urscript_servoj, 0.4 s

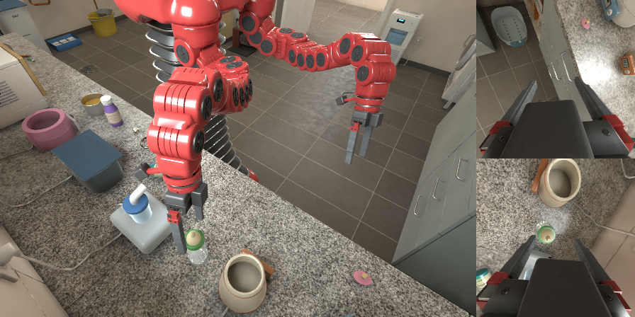R joints 0 35 31 9 -12 -40 -90, 495 -610 194, 16 -19 -97, 34 -91 23, 80. L joints 10 31 -21 10 11 -35 25, 705 -132 169, 27 -34 -90, -26 -93 28, 80. Torso joints 638. Camera 705 -738 703, -38 53 -76, 79 61 3
servoj([-0.0010, 0.6136, 0.5340, 0.1613, -0.2048, -0.6963, -1.5777]) # right
rq_move(0) # right
servoj([0.1749, 0.5440, -0.3647, 0.1663, 0.1965, -0.6145, 0.4359]) # left
rq_move(1) # left
set_torso([0.638])

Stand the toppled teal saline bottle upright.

servoj([-0.0050, 0.6104, 0.5385, 0.1610, -0.1955, -0.6942, -1.6829]) # right
servoj([0.2612, 0.5807, -0.3808, 0.1370, 0.2333, -0.6696, 0.5101]) # left
set_torso([0.641])
